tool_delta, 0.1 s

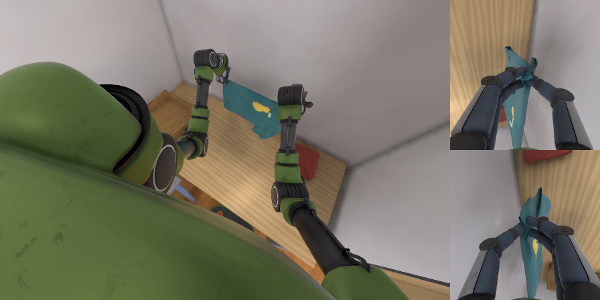R 306 571 518, 19 94 28, -52 34 -78, 0, tips 0 -6 146, 12 9 146, -12 10 147. L 2 572 722, 20 94 28, 52 -34 78, 0, tips 0 9 145, 12 -4 146, -12 -4 146. Base. Camera 960, 0 89 45, 100 0 0

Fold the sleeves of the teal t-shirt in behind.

R500500500t500524486i500483493m500481491 L500500500500500500501t500478488i500518491m500517491 B500500500
